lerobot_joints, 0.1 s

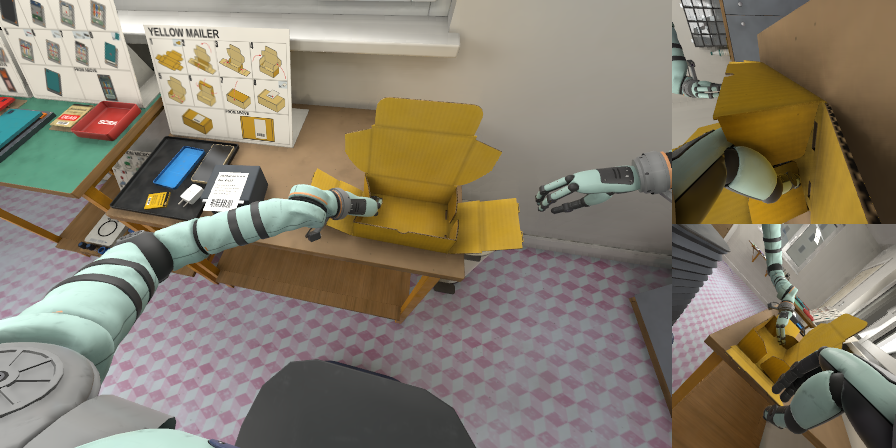R joints 60 67 -45 72 155 -89 -57, 562 -289 816, 1 25 -97, 3 97 25, 14, tips 12 26 105, 18 53 106, 4 53 106. L joints 48 43 -50 105 40 -41 -24, 568 62 729, 74 -1 -67, -1 100 -2, 0, tips 14 -34 103, 17 -44 105, 3 -42 104. Torso joints 149. Base. Head 14 45. Camera 199 20 1243, 49 18 -86, 24 -97 -6
{"right_j1.pos": 60.3, "right_j2.pos": 67.2, "right_j3.pos": -44.5, "right_j4.pos": 72.0, "right_j5.pos": 155.1, "right_j6.pos": -88.5, "right_j7.pos": -57.1, "right_grip.pos": 18, "right_thumb_x.pos": 12.4, "right_thumb_y.pos": 26.0, "right_thumb_z.pos": 104.6, "right_index_x.pos": 17.7, "right_index_y.pos": 52.8, "right_index_z.pos": 106.0, "right_middle_x.pos": 3.5, "right_middle_y.pos": 53.1, "right_middle_z.pos": 105.6, "left_j1.pos": 47.6, "left_j2.pos": 43.1, "left_j3.pos": -50.3, "left_j4.pos": 105.1, "left_j5.pos": 40.5, "left_j6.pos": -40.9, "left_j7.pos": -24.1, "left_grip.pos": 0, "left_thumb_x.pos": 13.6, "left_thumb_y.pos": -34.5, "left_thumb_z.pos": 103.4, "left_index_x.pos": 17.5, "left_index_y.pos": -44.4, "left_index_z.pos": 105.5, "left_middle_x.pos": 2.8, "left_middle_y.pos": -42.4, "left_middle_z.pos": 104.4, "t1.pos": 149.1, "forward.pos": 0.0, "left.pos": 0.0, "turn_left.pos": 0.0, "pan.pos": 14.3, "tilt.pos": 44.8}

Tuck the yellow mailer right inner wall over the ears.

{"right_j1.pos": 56.4, "right_j2.pos": 65.9, "right_j3.pos": -40.8, "right_j4.pos": 72.4, "right_j5.pos": 152.1, "right_j6.pos": -87.8, "right_j7.pos": -57.3, "right_grip.pos": 25, "right_thumb_x.pos": 12.4, "right_thumb_y.pos": 21.0, "right_thumb_z.pos": 104.6, "right_index_x.pos": 17.7, "right_index_y.pos": 57.3, "right_index_z.pos": 106.0, "right_middle_x.pos": 3.5, "right_middle_y.pos": 57.6, "right_middle_z.pos": 105.5, "left_j1.pos": 47.4, "left_j2.pos": 42.8, "left_j3.pos": -50.6, "left_j4.pos": 104.1, "left_j5.pos": 40.1, "left_j6.pos": -39.9, "left_j7.pos": -24.7, "left_grip.pos": 0, "left_thumb_x.pos": 20.1, "left_thumb_y.pos": -64.2, "left_thumb_z.pos": 86.5, "left_index_x.pos": 15.5, "left_index_y.pos": -20.8, "left_index_z.pos": 92.3, "left_middle_x.pos": 3.8, "left_middle_y.pos": -33.4, "left_middle_z.pos": 99.4, "t1.pos": 148.9, "forward.pos": 0.1, "left.pos": 0.0, "turn_left.pos": 0.0, "pan.pos": 14.1, "tilt.pos": 44.8}
